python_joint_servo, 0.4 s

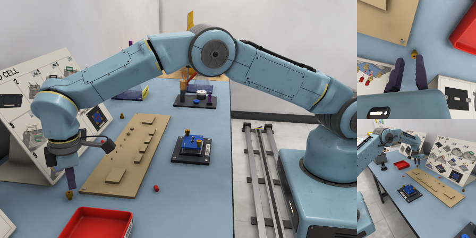R joints -20 61 1 54 -23 79 -34, 701 234 49, -1 0 -100, -53 85 1, 25. Torso joints 462. Base. Camera 382 765 459, 13 -91 -40, -99 -14 1
arm.servo_j([-0.343, 1.058, 0.013, 0.934, -0.398, 1.372, -0.593])
arm.gripper.move(0.025)
torso.move(0.462)
base.move(0.000, 0.000, 0.000)

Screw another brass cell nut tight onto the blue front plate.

arm.servo_j([-0.344, 1.099, 0.030, 0.884, -0.420, 1.378, -0.682])
